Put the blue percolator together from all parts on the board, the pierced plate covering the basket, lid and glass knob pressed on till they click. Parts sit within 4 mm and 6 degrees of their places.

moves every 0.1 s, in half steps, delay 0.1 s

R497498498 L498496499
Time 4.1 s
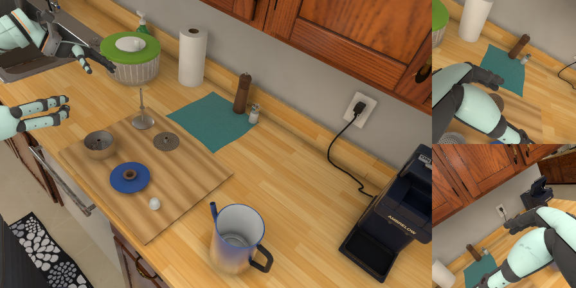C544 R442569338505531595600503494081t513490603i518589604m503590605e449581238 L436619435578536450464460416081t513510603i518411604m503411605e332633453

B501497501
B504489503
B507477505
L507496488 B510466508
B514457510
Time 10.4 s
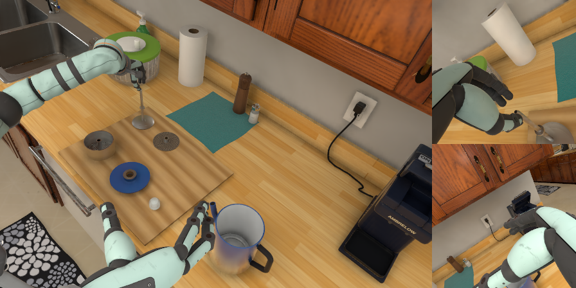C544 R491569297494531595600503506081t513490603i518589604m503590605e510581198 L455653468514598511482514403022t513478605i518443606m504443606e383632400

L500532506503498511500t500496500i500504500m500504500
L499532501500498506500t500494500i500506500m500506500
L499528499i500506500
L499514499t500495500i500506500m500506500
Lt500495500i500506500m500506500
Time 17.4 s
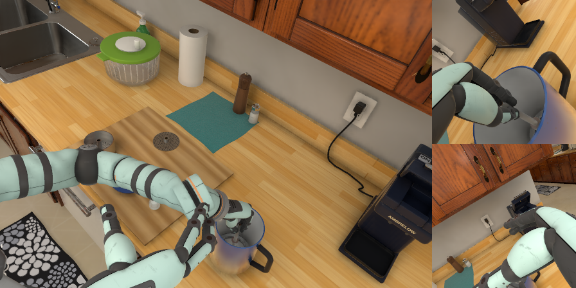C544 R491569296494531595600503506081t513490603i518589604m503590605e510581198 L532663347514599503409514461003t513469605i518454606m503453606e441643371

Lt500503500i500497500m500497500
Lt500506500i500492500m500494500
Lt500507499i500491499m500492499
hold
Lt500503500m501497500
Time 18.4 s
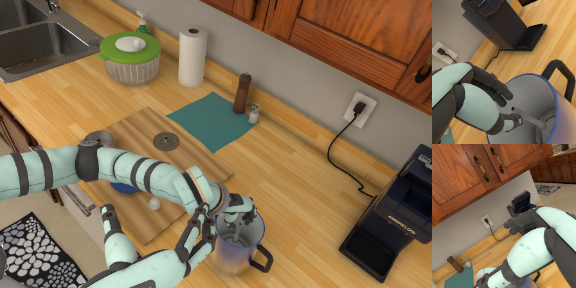C544 R492569296494531595600503506081t513490603i518589604m503590605e510581198 L531655347514599502409514460023t512478605i518443605m504443606e441640372

L441466546493482493500
L420494561491476492500
L410508568490472490500
L410512568490472490500
L411512567491474492500
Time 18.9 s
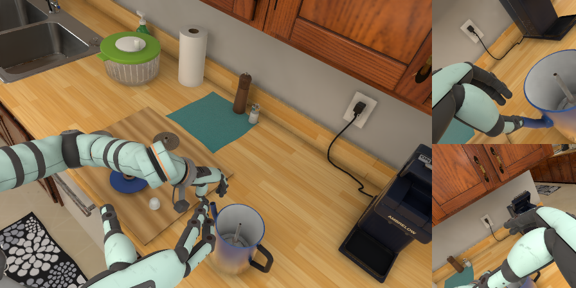C544 R491569296493531595600503506081t513490603i518589604m503590605e510581197 L513651361523597499420518442027t512480605i518441605m503441605e428643383

L411512567491474492500
L413514566490472490500
L411514567490472490500
L410516566491472492500
L411518564491472492500
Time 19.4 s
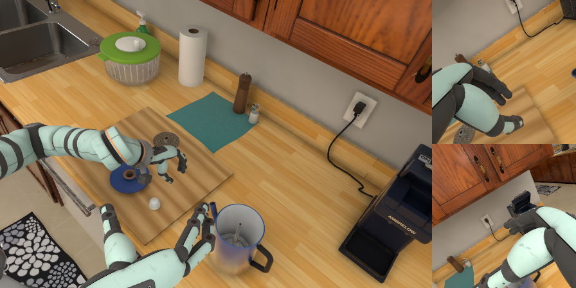C544 R491569296493531595600503506081t513490603i518589604m503590605e510581198 L489655379533594497439519423027t512480605i518441605m503441605e402649393

L413520566490472490500
L413520566490472490500
L414522564493474490500
L414524564493474490500
L413524563490472490500
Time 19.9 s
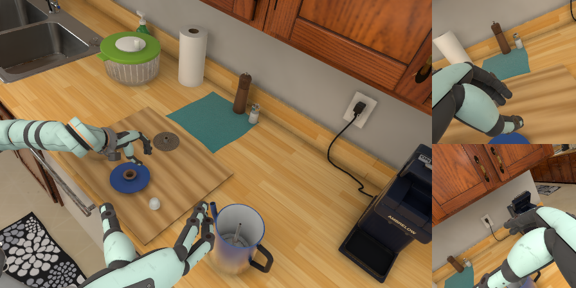C544 R491569296493531595600503506081t513490603i518589604m503590605e510581198 L466661397543590498462516409027t512480605i518441605m503441605e372649393

L414524561490472490500e408504468
L415528563493472490500
L415528563493472490500
L417528561491472492500
L418528560491474492500
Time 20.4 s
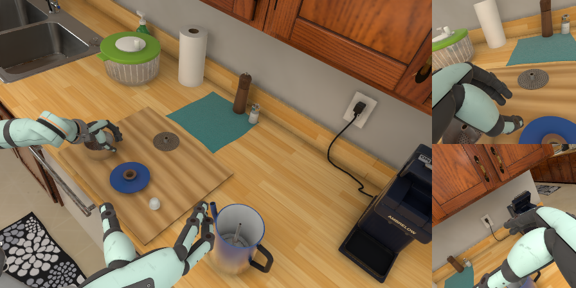C544 R491569297493531595600503506081t513490603i518589604m503590605e510581198 L443668415552586502488510401027t512480605i518441605m503441605e347650384

L425524553493476490500
L435520546494478492500
L452516534496484496500
L466510523497488497500
L483504511
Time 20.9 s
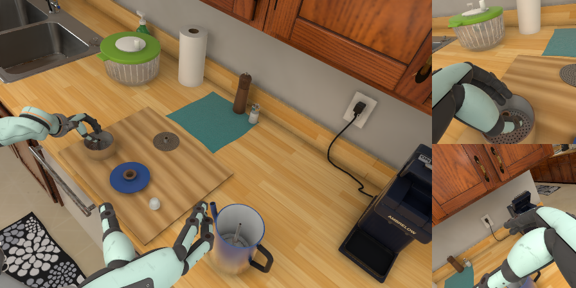C544 R491569297494531595600503506081t513490603i518589604m503590605e510581198 L426674427557582507507504400027t512480605i518441605m503441605e335653373

hold
hold
hold
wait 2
L501494496
hold
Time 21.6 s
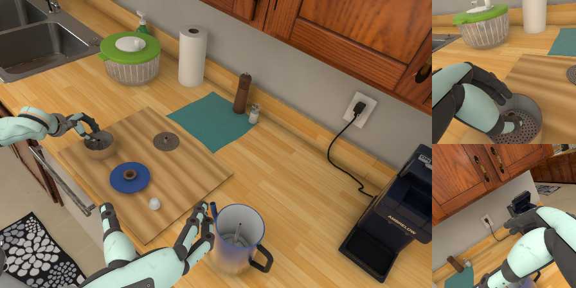C544 R491569297494531595600503506081t513490603i518589604m503590605e510581198 L425675428557582508508504400027t512480605i518441605m503441605e334653372

L501496496
hold
hold
L500506503499500507500
L500514508497500514500
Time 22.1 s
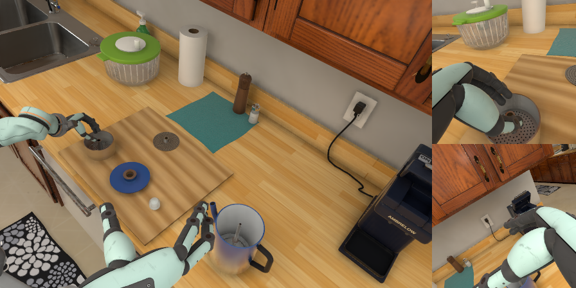C544 R491569297494531595600503506081t513490603i518589604m503590605e510581198 L425675428556582508508504400027t512480605i518441605m503441605e335653373

L499518513499500518500
L499522513500500520500
L500526508500500514500
L500528506499500510500t501496500i500502500m500503500
L499526501500500506500t501494500i500504500m500505500
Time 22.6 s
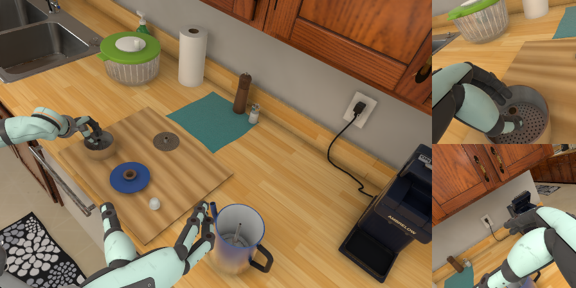C544 R491569297494531595600503506081t513490603i518589604m503590605e510581198 L425682432543590506508503400026t512480605i518441605m503441605e338651377

L497522497m500505500
L499510496t500495500i500504500m500506500
Lt500496500i500504500m500506500
Lt500496500i500504500m500506500
Lt500496500i500504500m500506500
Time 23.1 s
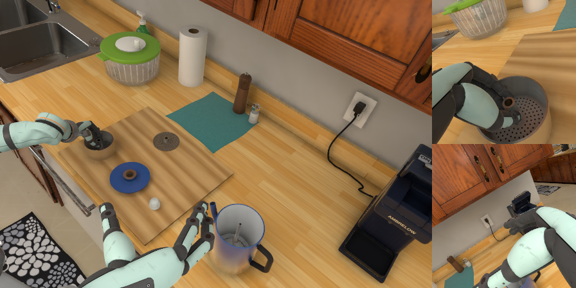C544 R491569297494531595600503506081t513490603i518589604m503590605e510581198 L425687432542591507508504400013t513473605i518447605m503449606e339654377

Lt500499499i500501500m500501499
Lt500494498i500502499m500502498
L500492497t500492498i500503499
L504470493500502500500e500480511
L514444486500504500500m500503499
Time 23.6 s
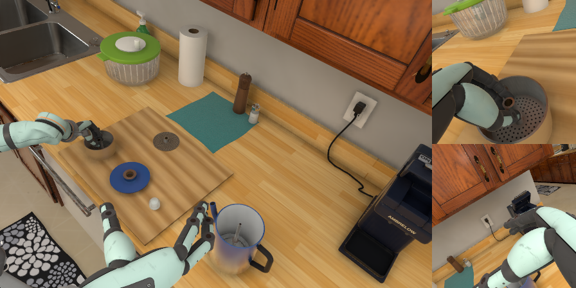C544 R491569297494531595600503506081t513490603i518589604m503590605e510581198 L425686432542591506508503400010t513472604i518448605m503451605e340654377

L537436469500512500500t500494498i499504499
L559438452500518500500
L570442443500522500500
L575446439500524500500
L576448437500524500500
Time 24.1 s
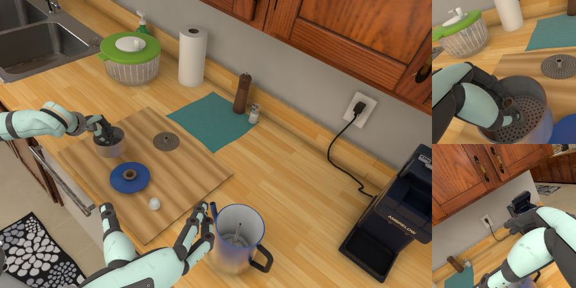C544 R491569297494531595600503506081t513490603i518589604m503590605e510581198 L439671421542591501493504400010t513472604i517448605m503451605e345646384

L576448437500524500500
L575448439500524500500
L576450437500524500500
L579452437500524500500
L580454436500524500500
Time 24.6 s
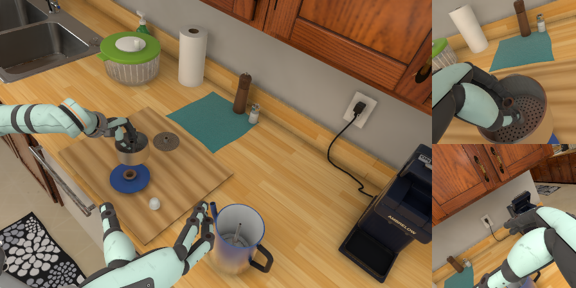C544 R491569297494531595600503506081t513490603i518589604m503590605e510581198 L460658404540591492472504404010t513472604i517448605m503451605e363641394

L580460436499526499500
L582464435499526499500e596508505
L582468432500524500500e602510499
L582470432500524500500e600504492
L583474433500524500500e595506487
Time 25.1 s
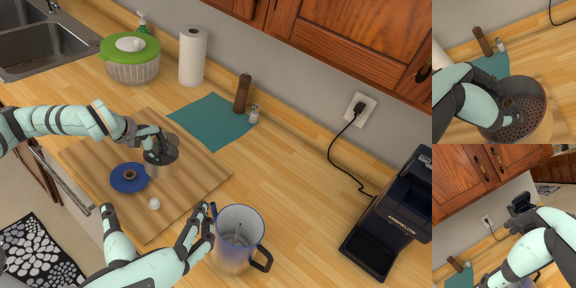C544 R491569297494531595600503506081t513490603i518589604m503590605e510581198 L483649387536592484451504413010t513472604i517448605m503451605e389641398

L583478433500524500500
L583484430499524499500
L584486432500524497500
L583490433501524499500
L583492433500524500500
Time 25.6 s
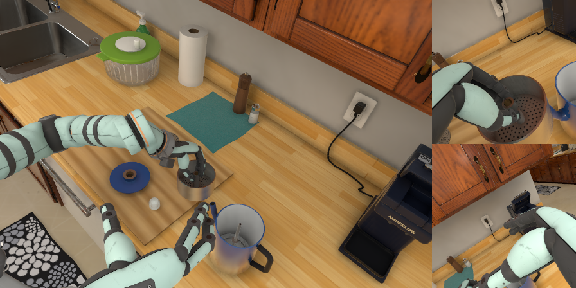C544 R491569296494531595600503506081t513490603i518589604m503590605e510581198 L506645369531592476433504426010t513472604i517448605m503451605e414640392

L583492433499524499500
L580494433499522499500
L573496440500520497500
L561500450500516497500
L538512467499510499500
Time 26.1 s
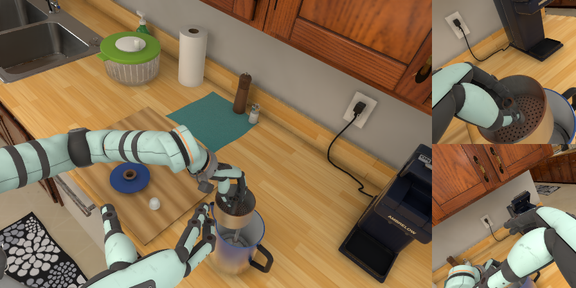C544 R492569296494531595600503506081t513490603i518589604m503590605e510581198 L528644351525592470419503442010t513472604i517448605m503451605e435638380

L517520486500506500500
L503514497t499495499m500501500
L499504501500500497500t499496499i500503499
hold
Lt500496499
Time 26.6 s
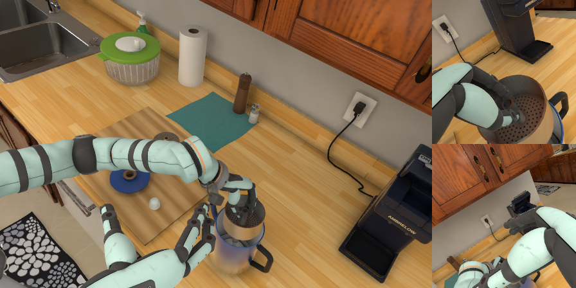C544 R491569296494531595600503506081t513490603i518589604m503590605e510581198 L532647348524592469417504445010t512472604i517448605m503451606e439639376

hold
hold
L496496501
L494496503
hold
hold
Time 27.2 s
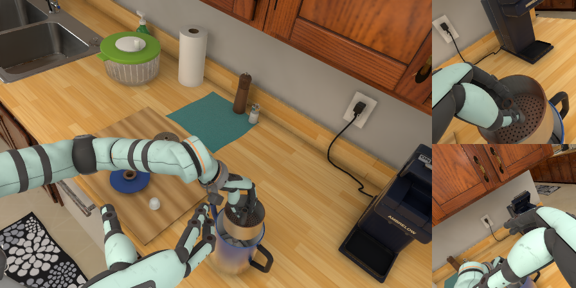C544 R492569296494531595600503506081t513490603i518589604m503590605e510581198 L532647349524592469417504445010t512472605i518448605m503451606e439639376

hold
L497500497507500504500
L496502496511500508500
L497504497
L499506499503500503500
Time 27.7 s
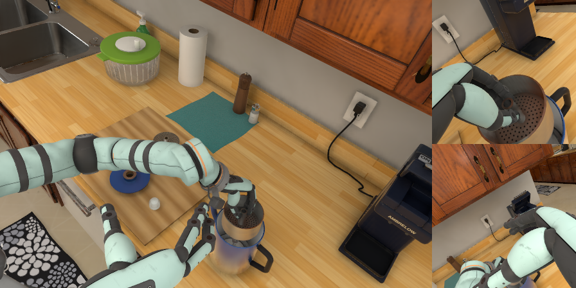C544 R492569296494531595600503506081t513490603i518589604m503590605e510581198 L532648348521594474416503445010t512472605i518448605m503451606e440638375

L497506500
L496506501
L497508500
L497512500t502496499
L497524500
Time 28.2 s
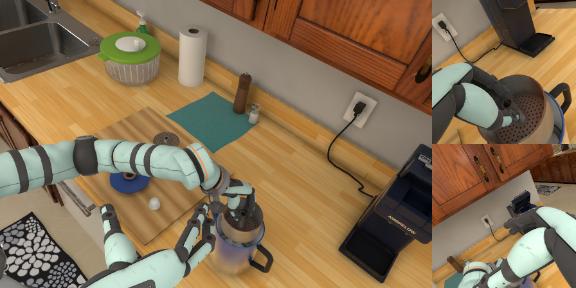C544 R491569296494531595600503506081t513490603i518589604m503590605e510581198 L532651348520595474416503445010t512472605i518448605m503451606e440639375

L497536500
L497542500
L497542500
L497542500
L496542499
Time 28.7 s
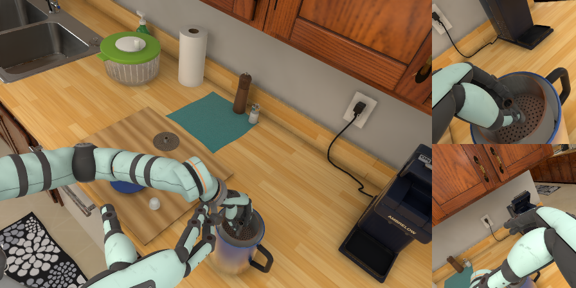C544 R492569296494531595600503506081t513490603i518589604m503590605e510581198 L532662348520595474416503445010t513472605i518448605m503451606e438644374

L496530499
L497518500t500497499i500502499
L497508500t500499500i500501500m500501500
L497502500t500501500i500499500m500499500
L497500500t500501500i500499500m500498500
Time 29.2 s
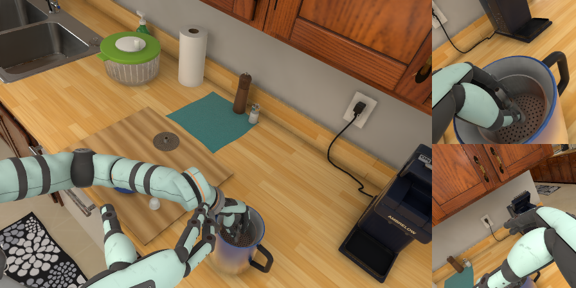C544 R492569296494531595600503506081t513490603i518589604m503590605e510581198 L532669348520595474416503445011t513473605i518448605m503451606e436648373

L497498500t500502500i500498500m500497500
Lt500503500i500497500m500497500
Lt500506500i500494500m500493500
Li500496500
Lt500503500i500498500
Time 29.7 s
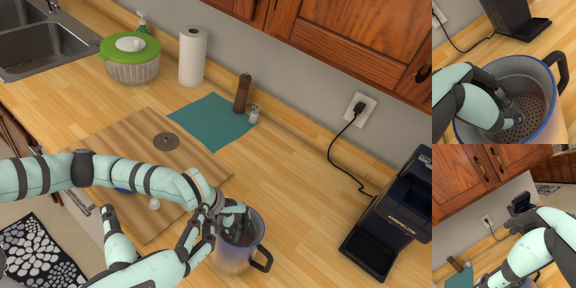C544 R492569296494531595600503506081t513490603i518589604m503590605e510581198 L532669348520595474416503445021t513477605i518443605m503445606e436649373

L497490500
L497466500
L497440500
L497422500
L493418507500498500500t500502499i500498500m501498499
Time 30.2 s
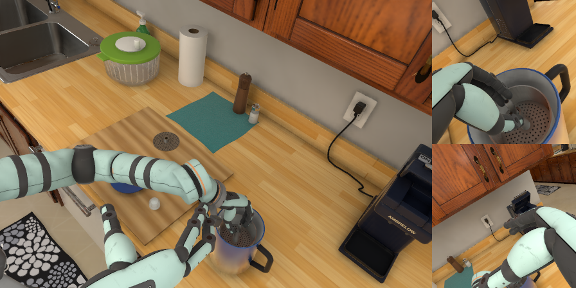C544 R492569296494531595600503506081t513490603i518589604m503590605e510581198 L532661348520595474416503445025t513479605i518442605m503442606e437646374

L478438534497492497500
L461466562497486494500t500502500
L450490582497482494500m500499500
L445506592497480494500
L444514594496480493500
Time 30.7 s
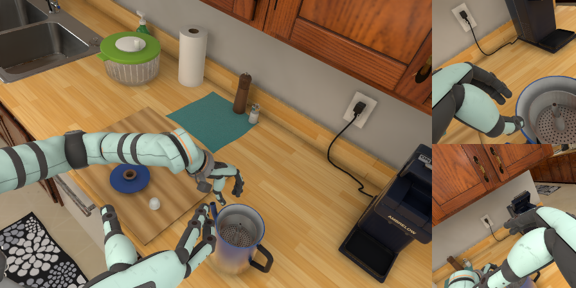C544 R492569296494531595600503506081t513490603i518589604m503590605e510581198 L523651363527593475423505436029t513481604i518440605m504440605e431641381

L445514592496480493500
L445516589496480496500
L445520589496480496500
L447522588496480493500
L447524588496480493500
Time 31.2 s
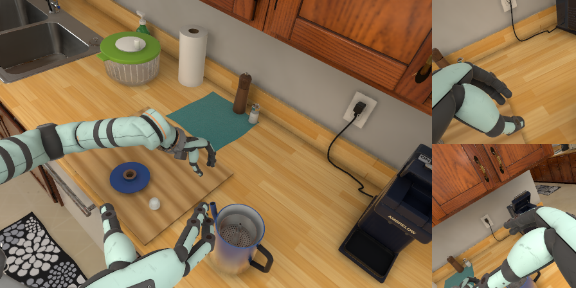C544 R491569296494531595600503506081t513490603i518589604m503590605e510581198 L509656388537590477437506422029t513481605i518440605m504440605e412646391

L447528588497480494500
L447530588497478494500
L448534584497478494500
L450536582497480494500
L450538582497480494500
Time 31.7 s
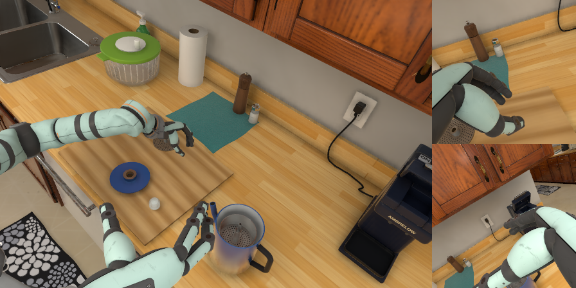C544 R491569296494531595600503506081t513490603i518589604m503590605e510581198 L495665412546587482454506412029t513481605i518440605m504440605e394650394

L450540582496478493500
L451540581496478493500
L452540579497480494500
L458536571499482496500
L465530558499484496500
